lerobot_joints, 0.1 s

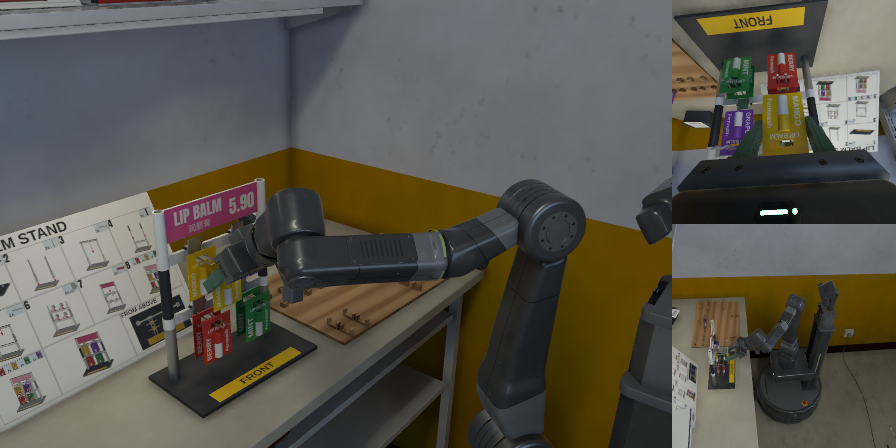R joints -53 8 79 -41 69 63, 486 252 220, 74 -5 -68, 7 100 0, 59. Torso joints 163. Base. Camera -225 885 708, 56 -73 -38, -79 -61 1
{"j1.pos": -52.6, "j2.pos": 7.8, "j3.pos": 78.6, "j4.pos": -41.3, "j5.pos": 68.8, "j6.pos": 63.3, "grip.pos": 53, "t1.pos": 162.9, "forward.pos": 0.0, "left.pos": 0.0, "turn_left.pos": 0.0}

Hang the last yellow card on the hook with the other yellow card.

{"j1.pos": -50.4, "j2.pos": 9.3, "j3.pos": 77.3, "j4.pos": -40.7, "j5.pos": 67.1, "j6.pos": 61.7, "grip.pos": 50, "t1.pos": 162.9, "forward.pos": 0.0, "left.pos": 0.1, "turn_left.pos": 0.0}
